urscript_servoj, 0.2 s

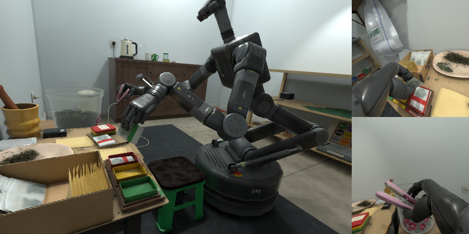R joints 58 34 -32 73 -35 20 119, 752 -178 161, 44 79 -42, 78 -11 61, 36, tips 14 20 124, 24 72 126, 6 70 125, -10 41 61, -22 40 55. L joints 45 29 -10 112 -15 -92 80, 630 394 152, 42 9 -90, -35 -90 -25, 2, tips 15 -39 123, 24 -56 125, 6 -56 125, -10 -41 59, -22 -41 54. Torso joints 22. Base. Camera 538 1031 379, -11 -95 -28, -99 9 8
servoj([1.0143, 0.5897, -0.5569, 1.2827, -0.6149, 0.3490, 2.0853]) # right
rq_move(160) # right
set_thumb([0.014, 0.020, 0.124]) # right
set_index([0.024, 0.072, 0.126]) # right
set_middle([0.006, 0.070, 0.125]) # right
set_ring([-0.010, 0.041, 0.061]) # right
set_little([-0.022, 0.040, 0.055]) # right
servoj([0.7791, 0.4986, -0.1724, 1.9559, -0.2701, -1.6134, 1.3878]) # left
rq_move(250) # left
set_thumb([0.015, -0.039, 0.123]) # left
set_index([0.024, -0.056, 0.125]) # left
set_middle([0.006, -0.056, 0.125]) # left
set_ring([-0.010, -0.041, 0.059]) # left
set_little([-0.022, -0.041, 0.054]) # left
set_torso([0.022])
set_base([0.000, 0.000, 0.0000])

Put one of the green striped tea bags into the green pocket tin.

servoj([1.0123, 0.5899, -0.5557, 1.2843, -0.6148, 0.3489, 2.0842]) # right
rq_move(198) # right
set_thumb([0.015, 0.025, 0.124]) # right
set_index([0.024, 0.070, 0.125]) # right
set_middle([0.006, 0.068, 0.124]) # right
set_little([-0.021, 0.040, 0.056]) # right
servoj([0.8402, 0.4931, -0.1640, 1.8760, -0.3295, -1.7306, 1.3926]) # left
rq_move(255) # left
set_thumb([0.016, -0.042, 0.123]) # left
set_index([0.023, -0.055, 0.125]) # left
set_middle([0.006, -0.054, 0.124]) # left
set_ring([-0.010, -0.041, 0.060]) # left
set_little([-0.021, -0.041, 0.054]) # left
set_base([0.000, 0.000, -0.0003])
